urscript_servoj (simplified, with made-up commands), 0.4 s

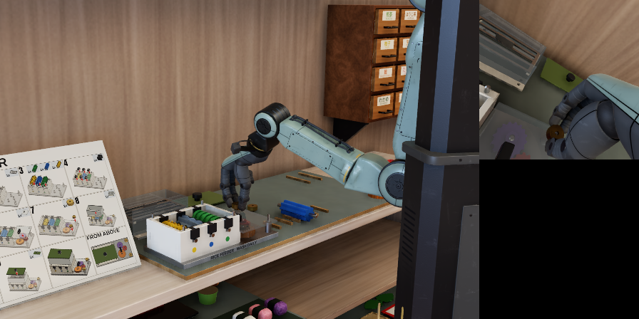R joints -47 0 113 -15 -79 23, 435 334 76, -1 -1 -100, 92 38 -1, 18, tips 20 36 149, 30 73 150, 8 74 149, -13 50 68. Torso joints 701. Base. Camera -1117 628 579, 95 -18 -24, -19 -98 1
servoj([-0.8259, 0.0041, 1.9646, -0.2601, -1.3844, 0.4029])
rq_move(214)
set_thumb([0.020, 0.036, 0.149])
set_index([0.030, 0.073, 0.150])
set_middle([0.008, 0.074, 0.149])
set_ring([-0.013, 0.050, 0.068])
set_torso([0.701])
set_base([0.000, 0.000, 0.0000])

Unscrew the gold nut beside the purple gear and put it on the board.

servoj([-0.6574, 0.0055, 1.9602, 0.1416, -1.3359, -0.2190])
rq_move(247)
set_thumb([0.020, 0.045, 0.147])
set_index([0.030, 0.068, 0.148])
set_middle([0.008, 0.070, 0.148])
set_ring([-0.013, 0.052, 0.068])
set_base([0.000, 0.000, 0.0004])
